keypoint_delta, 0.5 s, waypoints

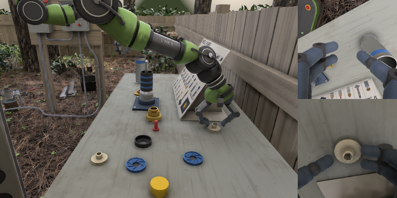R 230 348 631, 0 100 0, -99 0 16, 37, tips 0 -28 130, 12 26 131, -12 26 130. L -132 173 1129, 0 100 0, 57 0 82, 29, tips 0 24 145, 12 -23 147, -12 -23 146. Base. Camera 365, 0 37 93, 100 -1 0

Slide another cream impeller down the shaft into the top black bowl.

R500507500483500503519501497t500510500i500491500m500491500 L500500500503500504498500496t500501500i500499500m500499500 B500500500
